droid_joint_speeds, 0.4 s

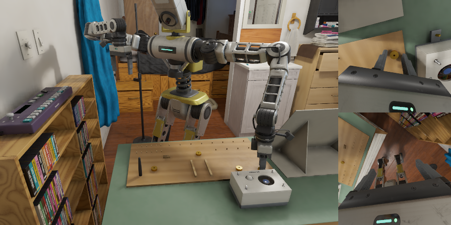R joints 110 41 -85 123 -68 96 -96, 320 -118 327, 0 0 -100, 0 -100 0, 110. L joints 52 98 -93 92 -92 51 105, 242 586 32, -3 8 -100, 94 33 0, 39. Torso joints 421. Base. Camera 1013 748 569, -71 -58 -40, -63 78 0

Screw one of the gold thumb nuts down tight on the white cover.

[0.00, 0.00, 0.00, 0.00, 0.00, 0.00, 0.00, 0.00, -0.02, -0.04, -0.02, -0.04, 0.00, -0.04, 0.00, 0.65, 0.000, 0.000, 0.000, 0.000]
